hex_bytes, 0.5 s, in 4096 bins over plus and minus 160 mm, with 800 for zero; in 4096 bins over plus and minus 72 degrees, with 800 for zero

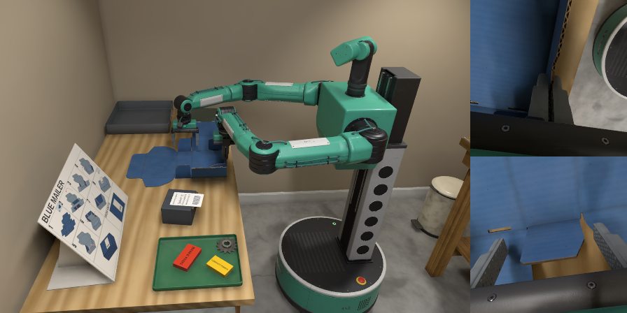R -225 837 1496, 0 100 0, -100 0 -10, 101. L -26 824 1362, -2 100 0, 100 2 10, 3. Base. Camera 880, 1 52 86, 100 -2 0

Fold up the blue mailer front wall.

81B76D7D18008008001BF7F07D685A7E48027F2FF9800800800
